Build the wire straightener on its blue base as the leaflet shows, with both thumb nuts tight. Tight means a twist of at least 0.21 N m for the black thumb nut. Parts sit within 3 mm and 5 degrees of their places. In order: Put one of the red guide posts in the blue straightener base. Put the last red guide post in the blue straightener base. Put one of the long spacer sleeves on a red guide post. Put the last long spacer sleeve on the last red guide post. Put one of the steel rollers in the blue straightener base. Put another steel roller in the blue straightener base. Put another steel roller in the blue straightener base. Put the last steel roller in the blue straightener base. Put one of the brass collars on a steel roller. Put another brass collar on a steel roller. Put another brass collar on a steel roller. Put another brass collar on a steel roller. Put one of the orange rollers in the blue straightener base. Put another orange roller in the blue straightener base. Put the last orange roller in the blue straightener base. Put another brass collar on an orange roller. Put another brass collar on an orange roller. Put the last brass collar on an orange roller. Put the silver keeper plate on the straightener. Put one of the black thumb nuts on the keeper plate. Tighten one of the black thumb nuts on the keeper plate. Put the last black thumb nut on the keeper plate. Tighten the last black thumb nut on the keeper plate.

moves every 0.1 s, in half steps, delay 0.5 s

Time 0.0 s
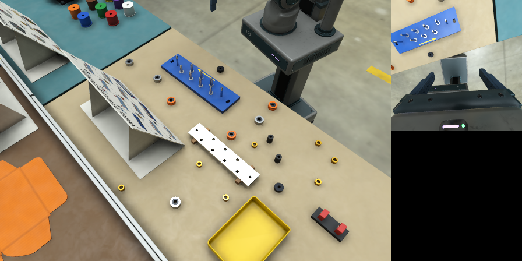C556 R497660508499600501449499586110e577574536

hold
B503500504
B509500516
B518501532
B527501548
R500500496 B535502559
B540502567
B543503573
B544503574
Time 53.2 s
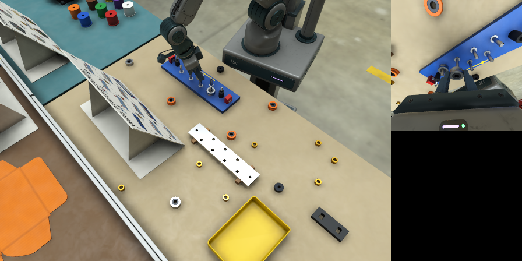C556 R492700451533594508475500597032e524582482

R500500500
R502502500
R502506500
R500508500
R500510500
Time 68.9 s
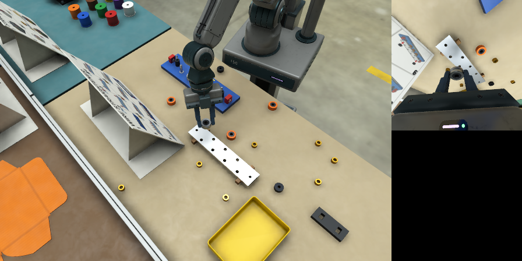C556 R496691392507594466598500520033e536585466

R464504630500490500500
R456506627502490500500
R448510622502490500500
R441514618500490500500
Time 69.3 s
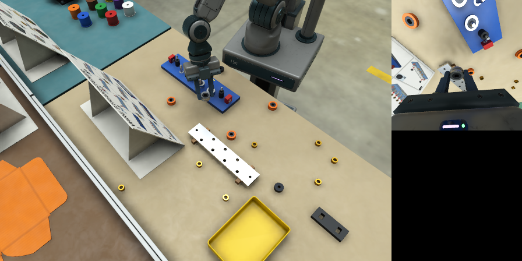C556 R496690419509594467596501528033e540578483

R432524611500492500500
R429532597500494500500
R446536566502496500500
R467534535
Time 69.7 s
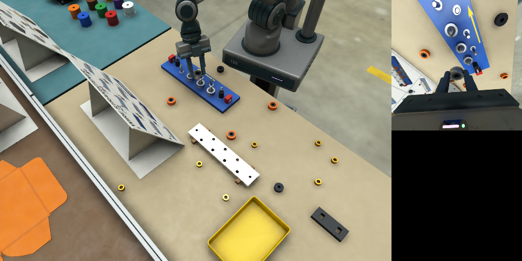C556 R489691446512594468594501535033e541576492

R483524514
R493512507500500500500
R496504502
hold
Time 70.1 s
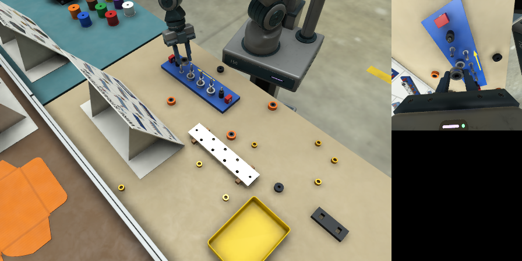C556 R475696468514594468591500540033e531578493

hold
hold
R502502502
R504506502
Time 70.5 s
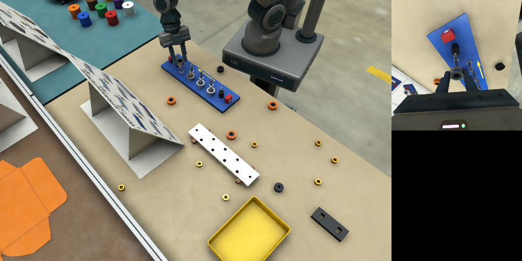C556 R472701471514594469591500541033e524581491

R504508502
R502510500
R500512500
R500514500
hold
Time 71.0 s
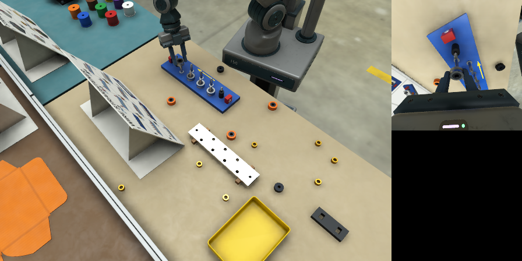C556 R472701471514594469591500541033e524581491

hold
R500500500
hold
R500502500
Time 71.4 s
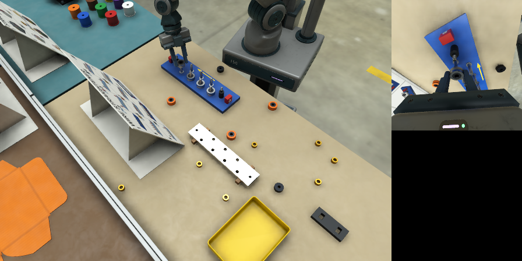C556 R473703471514594469591500541033e523581490

R500514500
R500528500
R500536500
R500532502
R500522500
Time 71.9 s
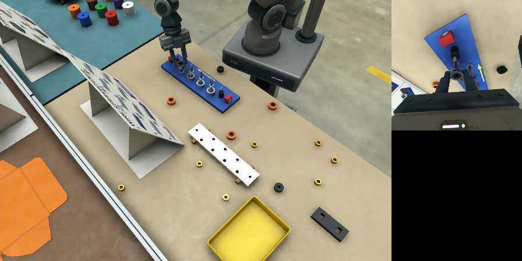C556 R473704471514594469591500541033e522582490

R500510500500500500515
R500504500500500500506
hold
R500500500
